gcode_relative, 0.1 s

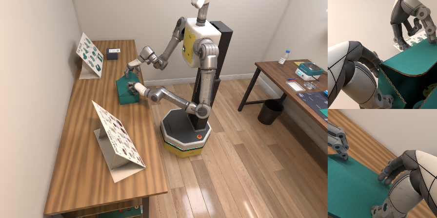R 551 -24 166, 12 1 -99, 99 3 12, 53, tips 13 17 134, 26 85 135, 7 85 135, -11 43 71. L 570 102 132, 55 -54 -64, -52 38 -77, 46, tips 14 -20 134, 25 -81 136, 7 -82 136, -11 -43 71. Base. Camera 654 1252 1022, -21 -69 -69, -97 24 6

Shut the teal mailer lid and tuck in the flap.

T1 G91 G1 X0.0 Y0.0 Z0.0 A0.0 B0.0 C0.0 S52.9
T2 G91 G1 X-0.3 Y4.9 Z10.4 A-0.1 B1.8 C2.0 S43.9
